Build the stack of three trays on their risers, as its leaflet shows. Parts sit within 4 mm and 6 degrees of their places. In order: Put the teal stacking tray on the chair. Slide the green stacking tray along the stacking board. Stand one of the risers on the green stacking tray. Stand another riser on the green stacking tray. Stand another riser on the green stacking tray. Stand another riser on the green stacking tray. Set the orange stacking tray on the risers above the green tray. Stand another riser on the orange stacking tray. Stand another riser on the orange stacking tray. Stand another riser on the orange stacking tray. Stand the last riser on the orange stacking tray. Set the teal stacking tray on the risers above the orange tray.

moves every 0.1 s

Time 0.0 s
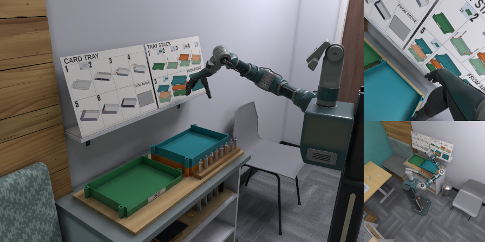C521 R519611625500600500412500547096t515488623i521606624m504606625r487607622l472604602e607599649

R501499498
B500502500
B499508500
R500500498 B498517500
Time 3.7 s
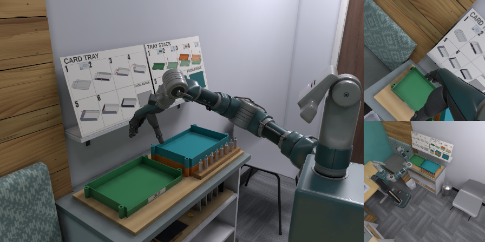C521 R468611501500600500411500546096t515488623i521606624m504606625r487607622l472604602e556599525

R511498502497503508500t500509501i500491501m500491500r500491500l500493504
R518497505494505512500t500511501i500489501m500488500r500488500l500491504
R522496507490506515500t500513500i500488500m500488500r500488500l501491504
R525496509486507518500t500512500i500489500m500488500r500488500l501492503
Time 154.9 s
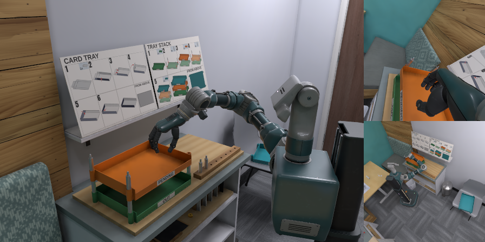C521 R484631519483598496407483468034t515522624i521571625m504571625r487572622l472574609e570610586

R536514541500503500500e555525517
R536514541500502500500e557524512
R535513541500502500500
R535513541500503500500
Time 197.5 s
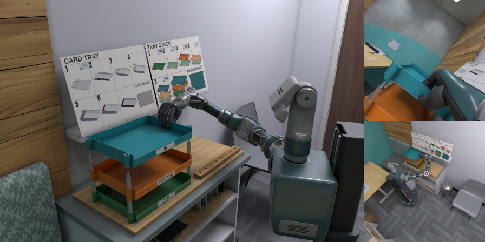C521 R485627565469573439465432436004t516536624i522558625m504552624r488552622l473557609e576642589

R501506499498500503500
R501505498
R501506499498500502500
R501506499
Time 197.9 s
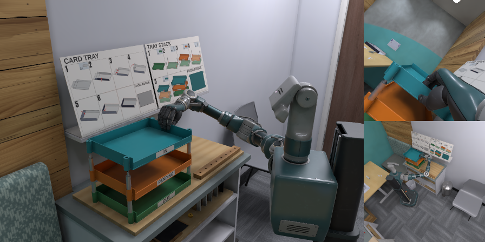C521 R485630565468572439466431436004t516536624i522558625m504551624r488552622l473557609e577644589

hold
hold
R501498499498500502500
hold
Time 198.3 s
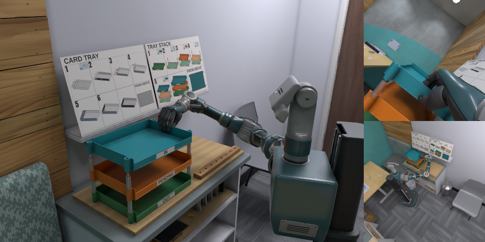C521 R485631565468572438466430437004t516536624i522558625m504551624r488552622l473557609e577644589

hold
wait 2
R501498499
R501498500
hold
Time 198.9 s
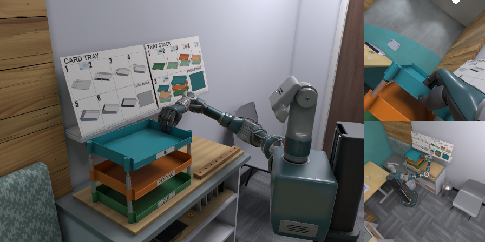C521 R485631565467572438466430437004t516536624i522558625m504551624r488552622l473557609e577644589

hold
hold
R501498498499500501500t500521492l500498499
hold
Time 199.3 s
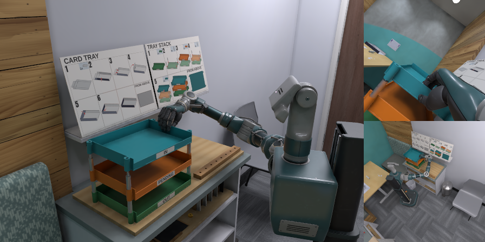C521 R485631565468572439466431437004t516536624i522558625m504551624r488552622l473557609e577644589

R501499498500499500500
hold
R501500499500500500500
R501500499500500500500
